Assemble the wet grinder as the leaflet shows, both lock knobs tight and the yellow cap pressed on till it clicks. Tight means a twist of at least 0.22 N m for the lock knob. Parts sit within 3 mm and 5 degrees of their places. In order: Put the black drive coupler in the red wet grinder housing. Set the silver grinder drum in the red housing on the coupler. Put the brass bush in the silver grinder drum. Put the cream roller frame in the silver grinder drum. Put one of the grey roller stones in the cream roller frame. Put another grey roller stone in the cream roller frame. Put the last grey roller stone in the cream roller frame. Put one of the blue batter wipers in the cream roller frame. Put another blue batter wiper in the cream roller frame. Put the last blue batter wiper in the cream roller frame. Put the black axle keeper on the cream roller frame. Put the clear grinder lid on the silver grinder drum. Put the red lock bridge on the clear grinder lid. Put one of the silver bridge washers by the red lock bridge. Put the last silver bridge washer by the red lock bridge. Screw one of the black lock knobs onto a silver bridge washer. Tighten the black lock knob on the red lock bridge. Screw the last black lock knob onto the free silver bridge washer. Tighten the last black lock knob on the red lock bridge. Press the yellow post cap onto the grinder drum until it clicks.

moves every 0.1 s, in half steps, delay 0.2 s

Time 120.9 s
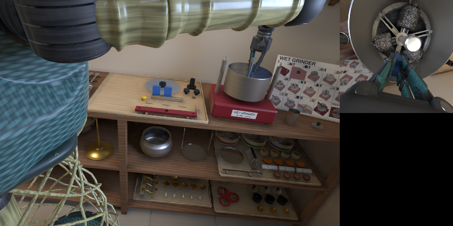C533 R617588511501600501420500559013e579508398

R499516497
R498514499
R498512499
R498508499
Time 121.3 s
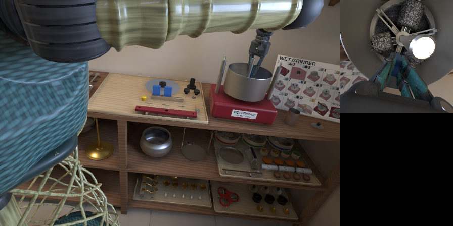C533 R617593511501600502420500559013e579510398

R498504499
hold
hold
R498500499500500500511
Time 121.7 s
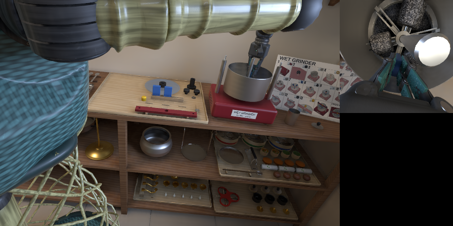C533 R617595511501600502420500559013e579511399

hold
hold
hold
R497496501
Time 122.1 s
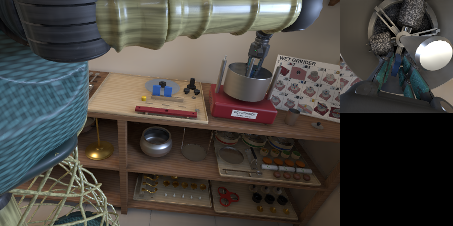C533 R617595511501600502420500559024e579511399

R497482501
R500464500
R500436500
R497412501
R488396501500502500500
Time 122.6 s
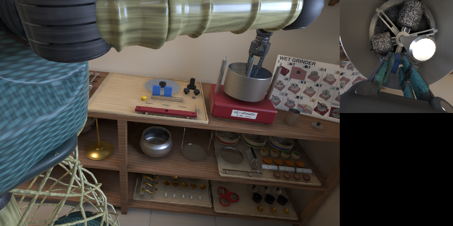C533 R617592511501600502420500559024e579509398

R476396499498506499503
R452408499497512501500
R428426501499516502500
R410452503500520500500
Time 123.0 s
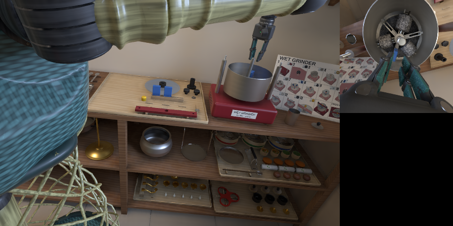C533 R615571511502600502421500561025e579499396

R396476503499524502504
R390496502499524502500
R391508500499526502500
R394520499499526502500
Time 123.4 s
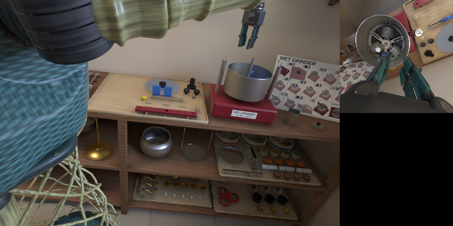C533 R597560511502600501431500572031e578490392

R393526501499526502500
R393534501499526502500
R395542500499526502500
R401550498499526502500
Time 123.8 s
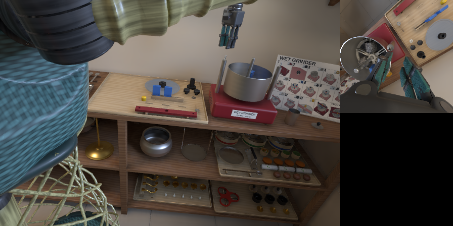C533 R574563511502600501446500584031e577486392

R408556497499526502505
R411562499501526503500
R411566499501524503500
R415566496499524502500
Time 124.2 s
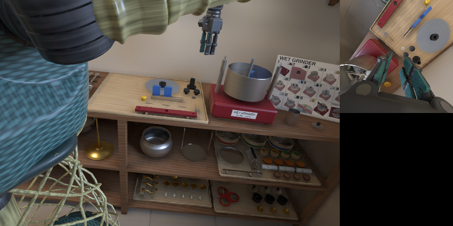C533 R552574511502600500464501593032e575486397

R415566496499526502500e487524536
R414566498501526503500e486528538
R415568496501524503500e482526540
R422570495500522500500e482530540
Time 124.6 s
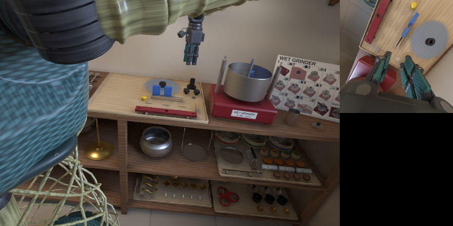C533 R533588511501600500483500598036e572490405

R432572498500518500500e479530543
R453566500502514501500e483528534
R471560499502508501500e492532521
R486546497
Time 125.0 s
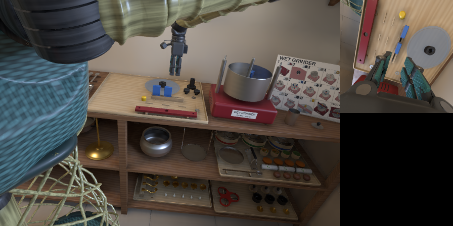C533 R517604511501600500499500600036e568497415

R494534499499502502500
R497520501
R498514499
R498510499
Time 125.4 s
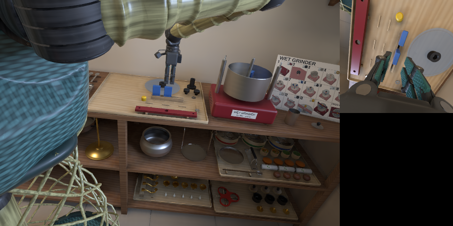C533 R513615510500600500503500600036e567502418

R500508500
hold
hold
hold
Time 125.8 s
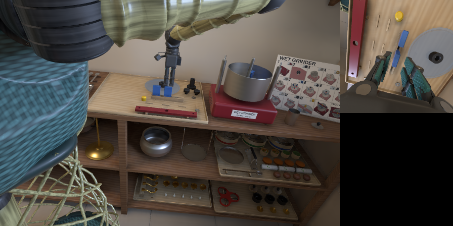C533 R512617511500600500504500600036e566504419

hold
hold
R500510500501502498500
R501522498
R499530497500502500500
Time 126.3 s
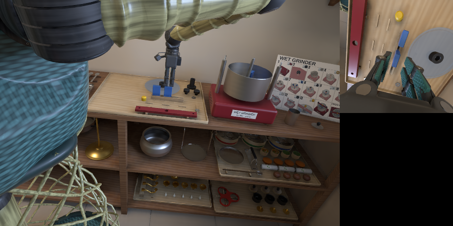C533 R512617511500600500504500600036e566504419

R498532499
R500528500
R499520502
R499512502
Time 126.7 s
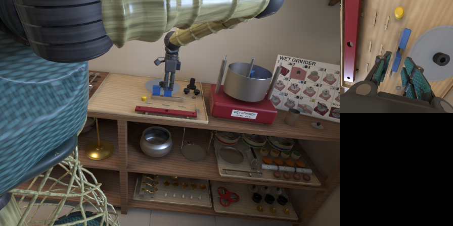C533 R512624510500600500505500600036e566507420

R498510499
R498506499
R500504500
hold
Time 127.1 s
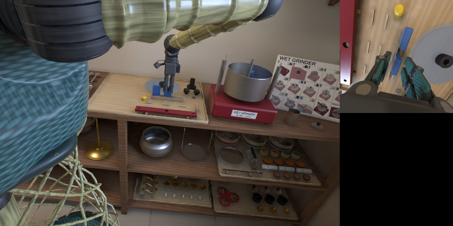C533 R512627510500600500505500600036e566509421

R500500500500500500464
hold
hold
hold
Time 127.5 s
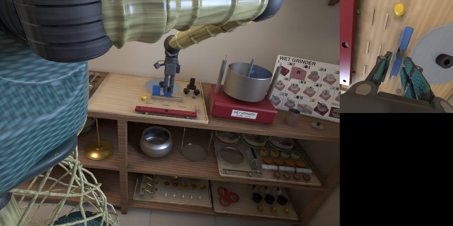C533 R513627510500600500505500600024e566510421

hold
hold
R498500499
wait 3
R500484500
R500464500
